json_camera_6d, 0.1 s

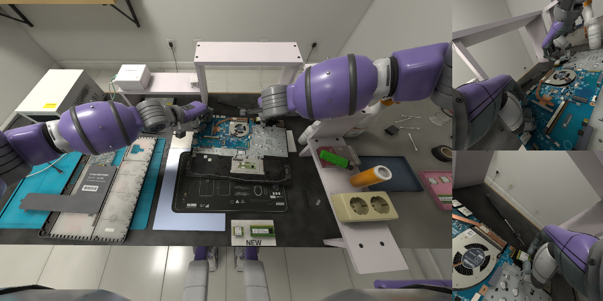R 144 -123 596, 14 46 88, 7 -89 46, 7, tips 18 32 106, 18 63 108, 6 44 69, -10 41 61. L -74 -102 591, 28 35 89, -55 82 -15, 4, tips 19 -33 102, 18 -62 107, 7 -43 74, -10 -40 66. Base. Head 0 63. Camera 503, 0 -46 -89
{"right": {"position": [0.144, -0.123, 0.596], "rotation": [-0.987, 0.001, 0.158, 0.072, -0.887, 0.455], "gripper": 0.007, "thumb": [0.018, 0.032, 0.106], "index": [0.018, 0.063, 0.108], "middle": [0.006, 0.044, 0.069], "ring": [-0.010, 0.041, 0.061]}, "left": {"position": [-0.074, -0.102, 0.591], "rotation": [0.789, 0.448, -0.421, -0.548, 0.822, -0.152], "gripper": 0.004, "thumb": [0.019, -0.033, 0.102], "index": [0.018, -0.062, 0.107], "middle": [0.007, -0.043, 0.074], "ring": [-0.010, -0.040, 0.066]}, "base": [0.000, 0.000, 0.000], "head": [-0.001, 1.099]}

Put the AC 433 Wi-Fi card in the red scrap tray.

{"right": {"position": [0.143, -0.123, 0.596], "rotation": [-0.987, 0.001, 0.158, 0.072, -0.887, 0.456], "gripper": 0.000, "thumb": [0.018, 0.037, 0.104], "index": [0.019, 0.058, 0.106], "middle": [0.006, 0.044, 0.069], "ring": [-0.010, 0.041, 0.061]}, "left": {"position": [-0.079, -0.097, 0.598], "rotation": [0.788, 0.449, -0.421, -0.548, 0.823, -0.149], "gripper": 0.013, "thumb": [0.015, -0.024, 0.105], "index": [0.018, -0.062, 0.107], "middle": [0.006, -0.043, 0.073], "ring": [-0.010, -0.040, 0.067]}, "base": [0.000, 0.000, 0.000], "head": [-0.002, 1.097]}
